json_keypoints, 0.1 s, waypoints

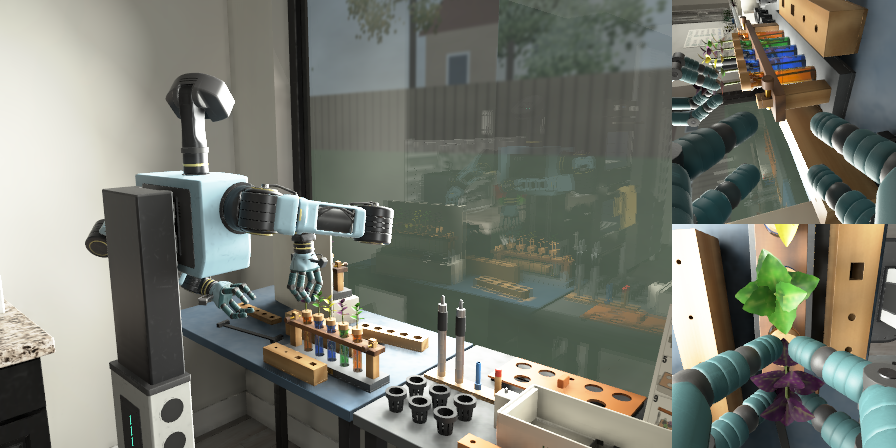R 354 -56 189, 0 -4 -100, -100 0 0, 3, tips 19 -8 131, 19 10 130, -19 13 131, -19 -12 131. L 289 151 130, 30 -92 -25, 1 26 -97, 30, tips 19 23 131, 19 -23 131, -19 -23 131, -19 23 131. Base. Camera -636 -1184 673, 69 70 -18, 71 -71 -2
{"right": {"points": [354.4, -50.8, 308.9, 365.4, -55.7, 188.9, 342.8, -55.6, 189.0], "thumb": [19.1, -8.3, 131.1], "index": [18.6, 10.4, 130.3], "middle": [-18.6, 13.0, 130.8], "ring": [-18.6, -12.0, 130.8]}, "left": {"points": [253.6, 261.3, 159.7, 289.4, 157.1, 106.0, 289.0, 144.1, 154.4], "thumb": [18.6, 23.1, 131.2], "index": [18.6, -23.2, 130.9], "middle": [-18.6, -23.3, 130.8], "ring": [-18.6, 22.9, 130.8]}, "base": [0.0, 0.0, 0.000]}

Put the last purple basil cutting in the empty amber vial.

{"right": {"points": [353.8, -51.2, 305.3, 369.9, -55.7, 185.4, 338.1, -55.7, 185.3], "thumb": [19.4, -13.7, 131.3], "index": [18.6, 16.0, 130.5], "middle": [-18.6, 18.6, 131.0], "ring": [-18.6, -17.7, 131.0]}, "left": {"points": [253.5, 261.6, 159.9, 289.3, 157.4, 106.0, 288.9, 144.3, 154.7], "thumb": [18.6, 23.3, 130.6], "index": [18.6, -23.5, 131.0], "middle": [-18.6, -24.1, 130.8], "ring": [-18.6, 23.0, 130.8]}, "base": [0.5, 0.5, 0.000]}
